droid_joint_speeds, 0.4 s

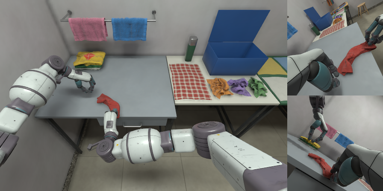R joints 53 9 -103 90 -38 -91 105, 584 184 814, 71 -1 -71, 71 0 71, 0, tips 21 45 154, 30 64 155, 6 64 155. L joints 47 38 -28 66 78 -75 -63, 749 366 873, 0 1 -100, -42 91 1, 4, tips 21 -46 153, 30 -70 154, 6 -70 154. Torso joints 565. Base. Head 0 49. Camera 111 0 1542, 66 0 -75, 0 -100 0

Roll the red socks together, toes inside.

[0.08, 0.06, 0.21, 0.19, 0.59, 0.13, -0.27, 1.00, 0.002, 0.001, 0.000, 0.000, 0.000, 0.000, 0.000, 0.000, 0.000, 0.00, 0.00, 0.00, -0.01, 0.00, 0.00, 0.00, 0.96, 0.000, 0.000, 0.000, 0.000, 0.000, 0.000, 0.000, 0.000, 0.000, 0.001, 0.000, 0.000, 0.000, 0.00, 0.00]
